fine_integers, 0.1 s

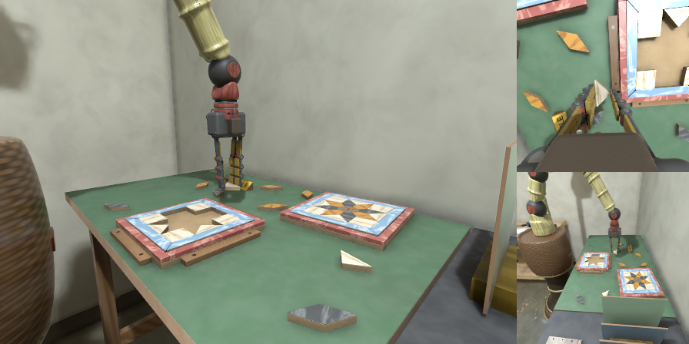R 592 15 890, 1 1 -100, -100 -2 -1, 30. Camera 206 -588 1059, 62 76 -20, 78 -63 0
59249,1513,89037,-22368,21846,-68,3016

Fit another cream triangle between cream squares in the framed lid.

54984,-2051,89251,-22640,21714,-41,2686
